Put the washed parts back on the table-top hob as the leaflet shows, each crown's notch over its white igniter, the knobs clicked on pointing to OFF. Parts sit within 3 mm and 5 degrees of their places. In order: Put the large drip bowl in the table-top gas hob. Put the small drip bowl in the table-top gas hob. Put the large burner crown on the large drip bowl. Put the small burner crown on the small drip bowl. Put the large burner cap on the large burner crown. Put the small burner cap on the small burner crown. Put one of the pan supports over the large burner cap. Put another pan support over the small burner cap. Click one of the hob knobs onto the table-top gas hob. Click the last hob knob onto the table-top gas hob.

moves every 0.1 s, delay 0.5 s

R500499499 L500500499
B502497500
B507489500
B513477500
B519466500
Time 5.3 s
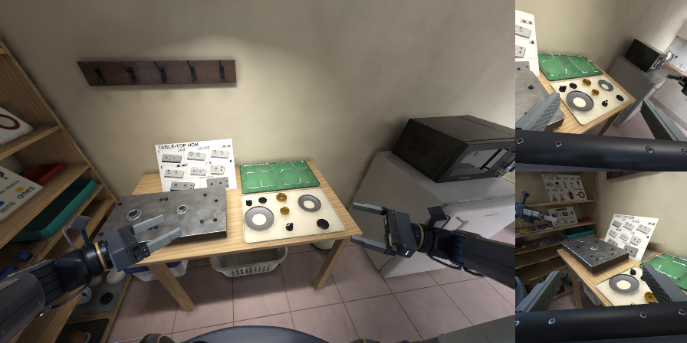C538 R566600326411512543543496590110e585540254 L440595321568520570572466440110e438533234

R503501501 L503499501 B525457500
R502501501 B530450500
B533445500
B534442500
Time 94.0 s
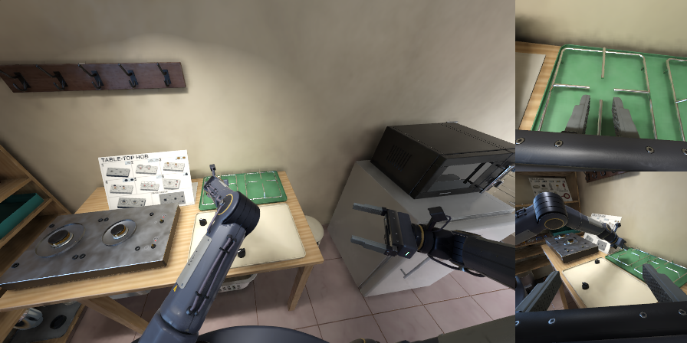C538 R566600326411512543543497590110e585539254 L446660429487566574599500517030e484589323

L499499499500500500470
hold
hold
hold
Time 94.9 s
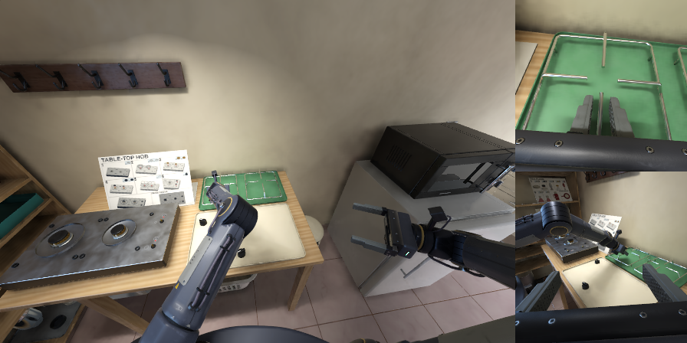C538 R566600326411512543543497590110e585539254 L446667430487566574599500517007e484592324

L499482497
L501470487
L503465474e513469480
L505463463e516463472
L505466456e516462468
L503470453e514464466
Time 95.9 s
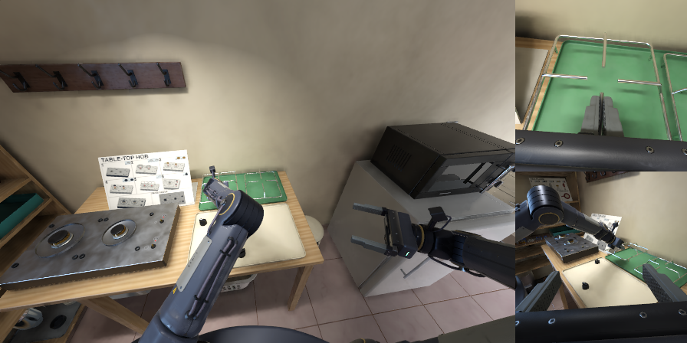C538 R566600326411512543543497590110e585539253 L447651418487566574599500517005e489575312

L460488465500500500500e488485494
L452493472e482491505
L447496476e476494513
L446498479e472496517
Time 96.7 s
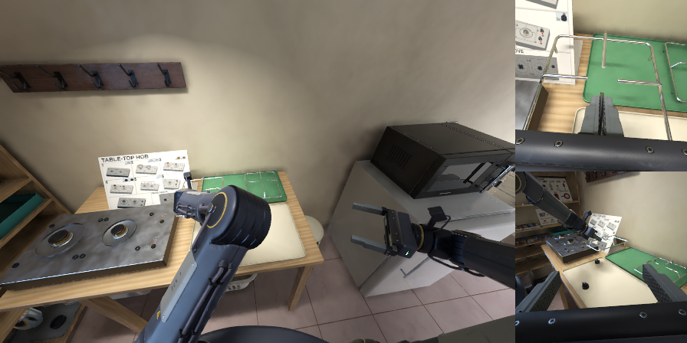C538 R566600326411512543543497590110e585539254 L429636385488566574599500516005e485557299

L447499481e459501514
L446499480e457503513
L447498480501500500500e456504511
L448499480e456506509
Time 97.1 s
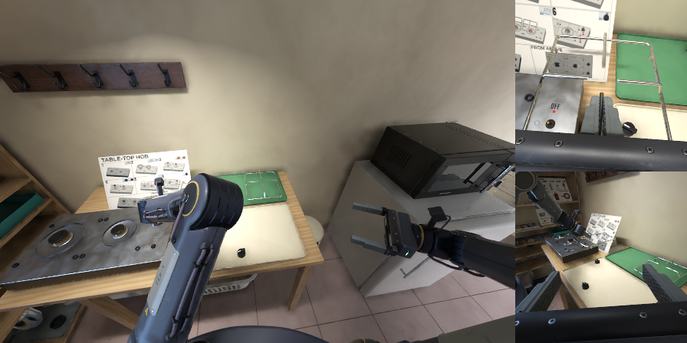C538 R566600326411512543543497590110e585539254 L406636377488566574599500516005e471555306

L448498481e456508507
L447499480e455510505
L447499480e455512503
L446498480e454514502
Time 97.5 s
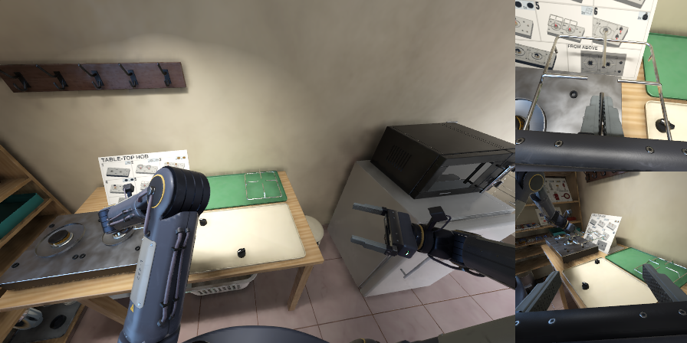C538 R566600326411512543543497590110e585539254 L384636370488566574599500516005e453556312

L448498481e456516500
L447498481501500501500e455518498
L447499480e455521496
L449499480e456522493
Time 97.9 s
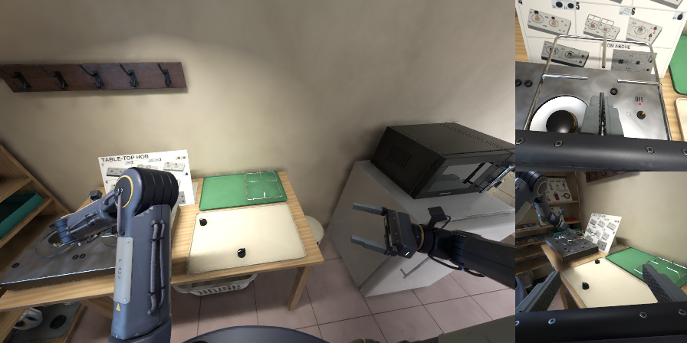C538 R566600326411512543543497590110e585540254 L363636362489566574599500516005e435560314

L448499480e456523490
L447498480e455524486
L447498480e455527483
L451501482
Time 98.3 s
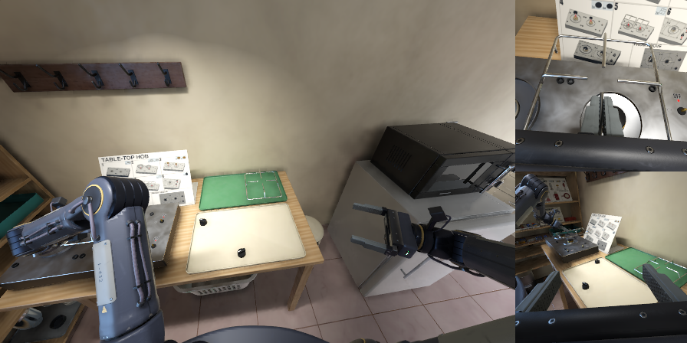C538 R566600326411512543543497590110e586539254 L340636355489566575599500515005e416567314

L454505482
L466513487
L477521491501500500500
L489520496
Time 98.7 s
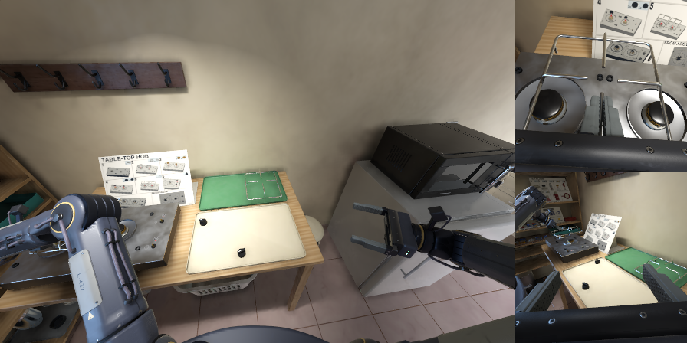C538 R566600326411512543543497590110e586540254 L319637347489566574599500515005e398578309

L497514498
L501506500
L502501499
hold
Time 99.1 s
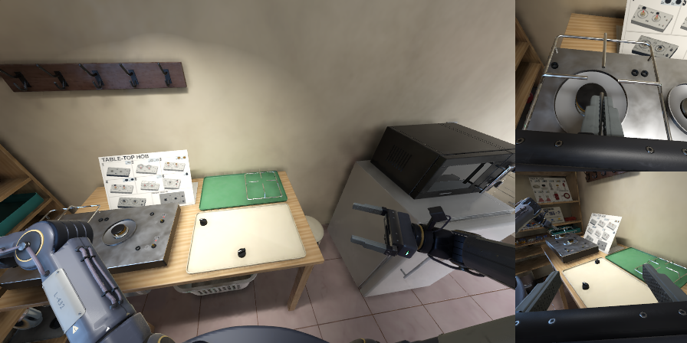C538 R566600326411512543543497590110e586540254 L301641341489566574599500515005e384590300

hold
hold
hold
hold
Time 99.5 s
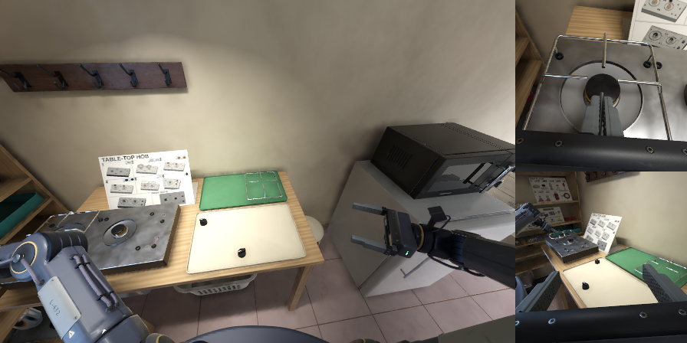C538 R566600326411512543543497590110e586540254 L299647341489566575599500515005e382592300

L502497499
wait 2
L501498500
hold
L501499500
L501501500501501500500
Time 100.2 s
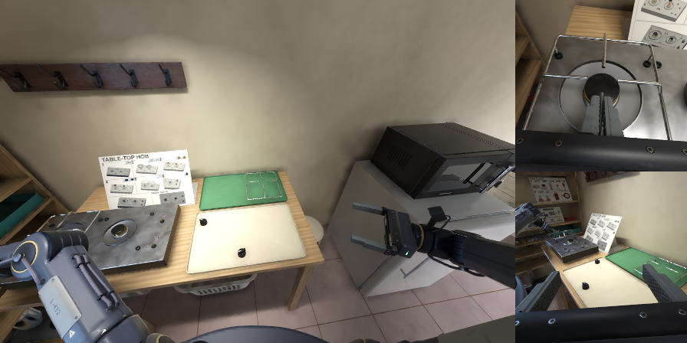C538 R566600326411512543543497590110e586539254 L300647341489566575599500515005e383592300

L501503499e499508502
L501504499e500506502
L501504499
L501503499
L500504498
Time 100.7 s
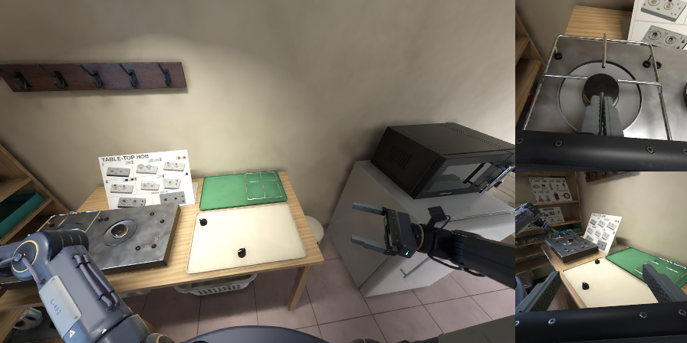C538 R566600326411512543543497590110e586539254 L300647341489566575599500514005e382592300

L501503499
hold
hold
L501498499501500500500
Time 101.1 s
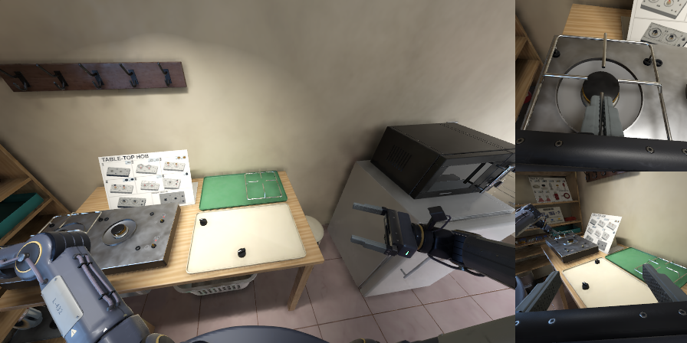C538 R566599326411512543543497590110e586539254 L300649341490565575599500514005e382594301

hold
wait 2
L500499499500500500518
hold
hold
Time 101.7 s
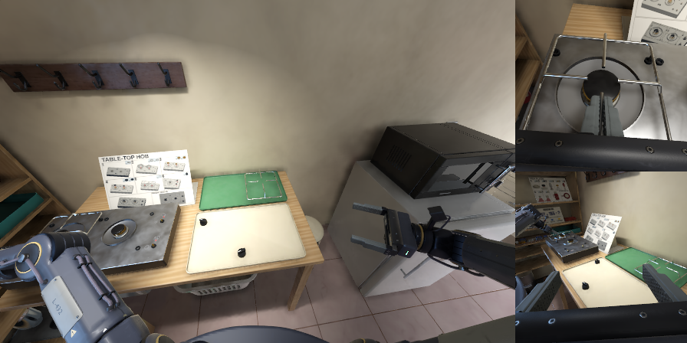C538 R566599326411512543543497590110e586540254 L300650341489565575599500514005e382594301

L501499499
L501498499
L501492499499500500500
L502485499
L510474503
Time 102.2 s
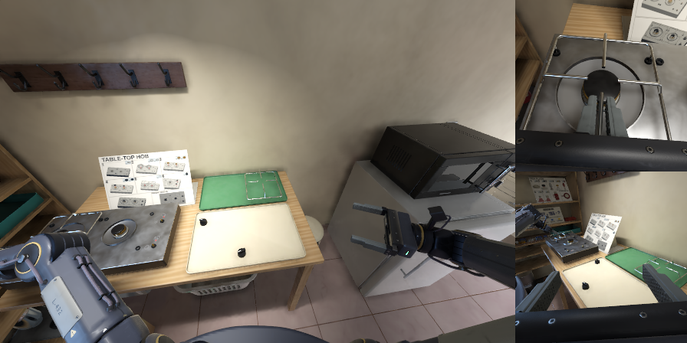C538 R566599326411512543543497590110e586539254 L300650341489565575599500514023e382594300

L521468508501500500500
L535472516502500501500e532468520
L545486521502500501500e539470524
L551496524503501500500e541473522
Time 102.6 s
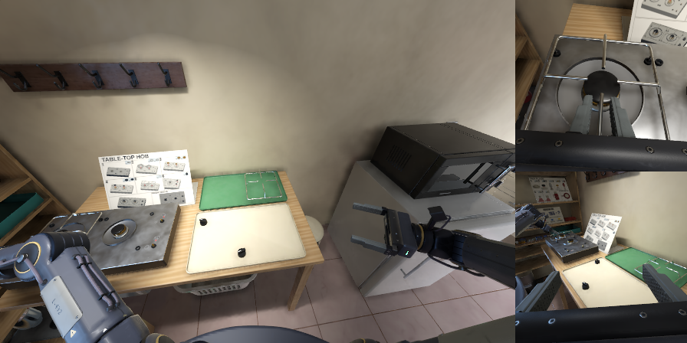C538 R566599326411512543543497590110e586539254 L300647341489566575599500514023e383593300

L552500523503501500500e540475518
L552501523503501500500e541477515
L552500524503500501500e540478511
L553501524503500500500e540479508
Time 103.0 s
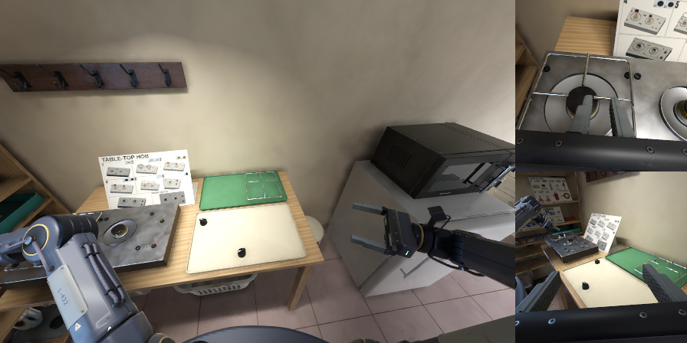C538 R566599326411512543543497590110e586539254 L313638347488564576599500515023e395580307

L553502524503501500503e538482506
L552501523503501500500e537484504
L551501523503500500500e537486503
L551501524503500500500e537487501
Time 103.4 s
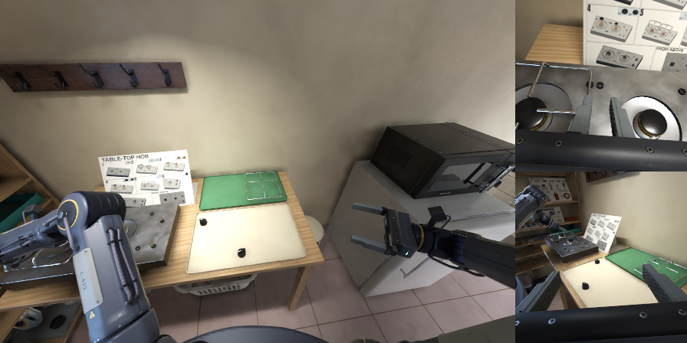C538 R566600326411512543543497590110e586539254 L334638357488560579599500514023e411570313

L551502524503500501500e536490501
L551502523e537492500
L552501523502501500500e537493499
L551501523502501500500e536496498
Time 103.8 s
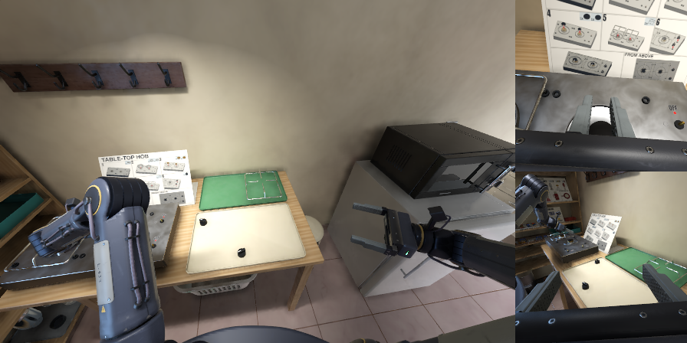C538 R566600326411512543543497590110e585539254 L356639367489556582599500514023e427563315

L551502523502500500500e538498498
L551502523e538500498
L551502523e537501497
L551502523e537503496
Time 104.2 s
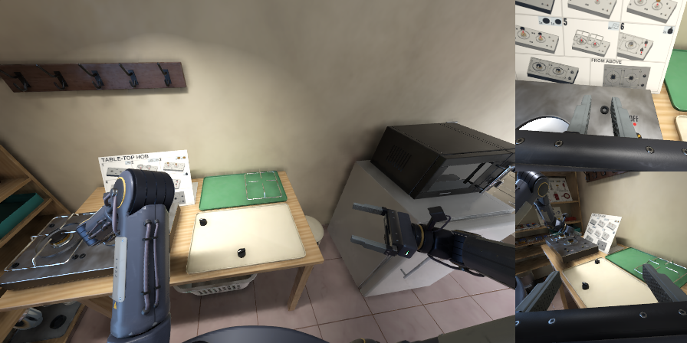C538 R566600326411512543543497590110e585539254 L377640377488553584599500514026e443559315

L552502523e537504494
L550502523e535505493
L551502523500501500500e533506493
L552502523499501500500e530506492
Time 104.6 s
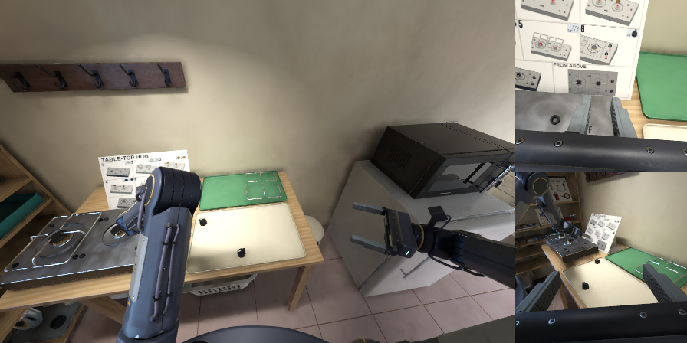C538 R566600326411512543543497590110e585539254 L398641387488552585599500514026e459558313

L552502523498500500503e527506492
L550503522498500500500
L551503523498500499500
L550503522498500499500
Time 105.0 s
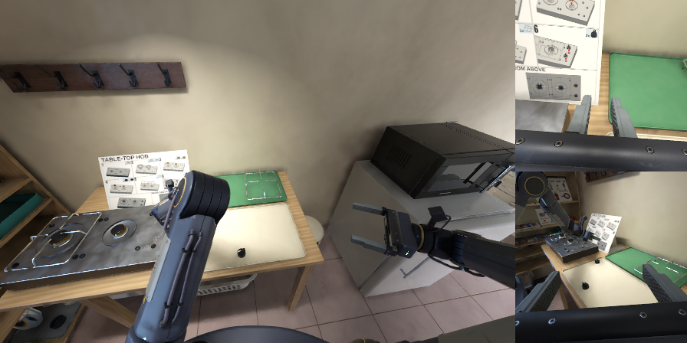C538 R566600326411512543543497590110e585539254 L420642396489552585599500513026e473560311

L550502522497500500500
L551502522497501500500
L550502522497501499500
L550503522497500499500
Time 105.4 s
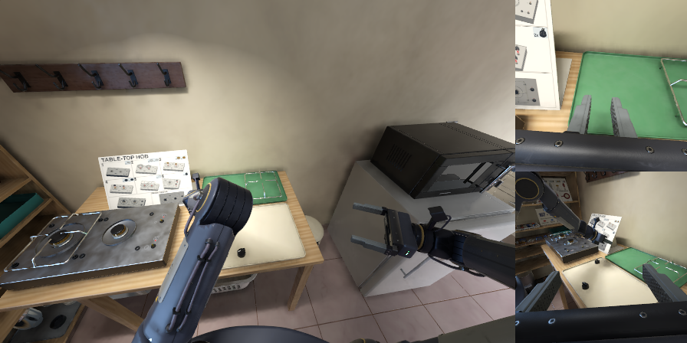C538 R566600326411512543543497590110e585539254 L442644406489555583599500513026e483563307

L550502522497500499500
L551502522496500499500
L550502523496500499500
L550503523497500500500
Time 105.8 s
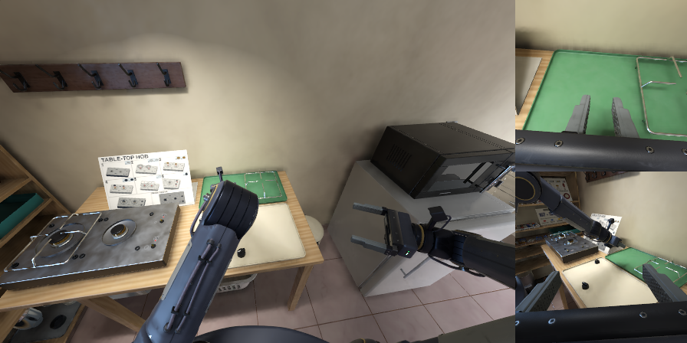C538 R566600326411512543543497590110e585539254 L463645416490559580599500512029e484563308

L548504521497501500500
L544505518498501499500
L537506516
L523508510500500499500
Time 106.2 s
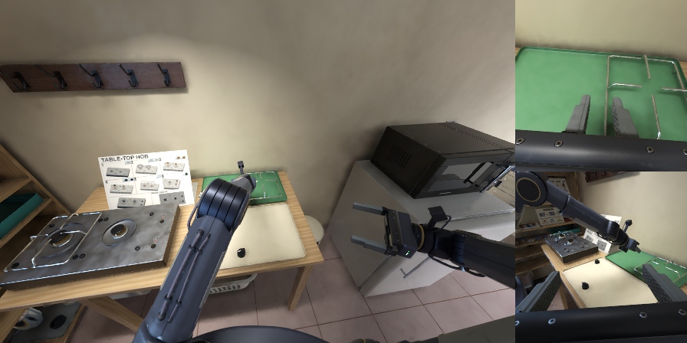C538 R566600326411512543543497590110e585539254 L485646426490563577599500513029e479568315

L511509505
L503505501
hold
L499499499
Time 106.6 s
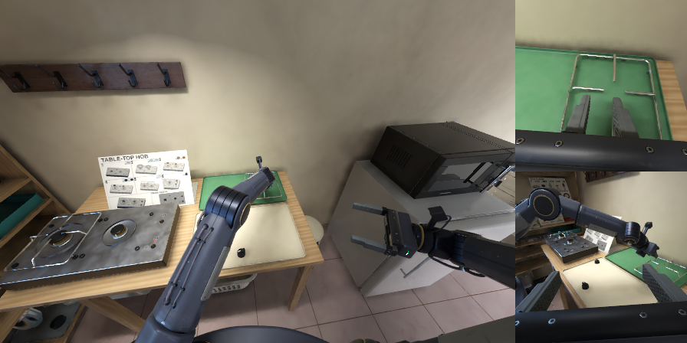C538 R566600326411512544543497590110e585539253 L502648433490566575599500513029e480579320

hold
hold
hold
hold
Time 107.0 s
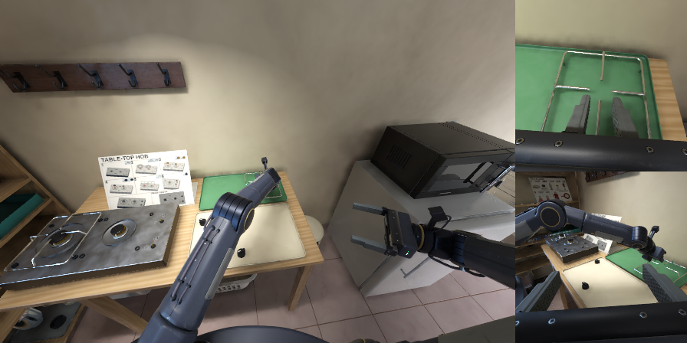C538 R566600326411512543543497590110e585539253 L507651435491566575599500513029e482587323

L497500499
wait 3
L499506501
L499515504
L499527506
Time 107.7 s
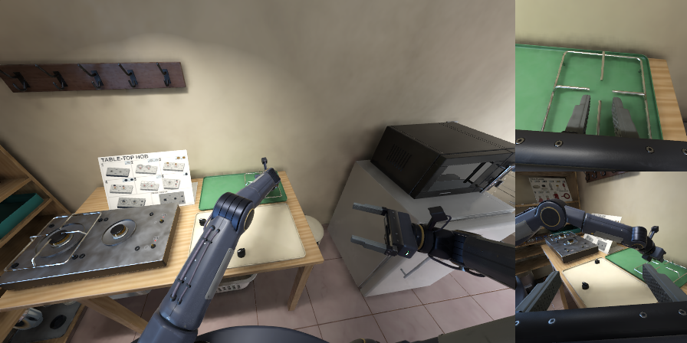C538 R566600326411512543543497590110e585539253 L506652435491566575599500513029e482587323

L500530506500501500500
L500527503
L499516501
L499507499
hold
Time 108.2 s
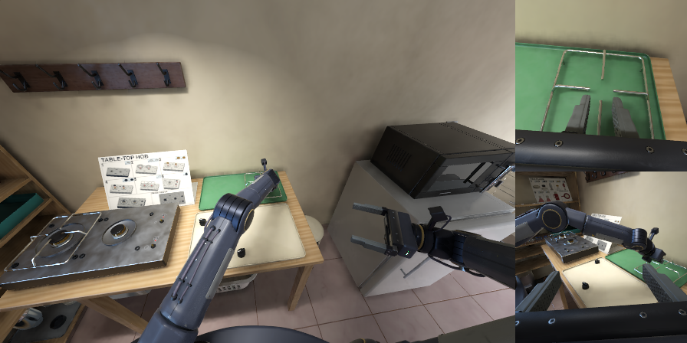C538 R566600326411512543543497590110e585539253 L506656437490566575599500513029e482593325

hold
L499499499500500500471
hold
hold
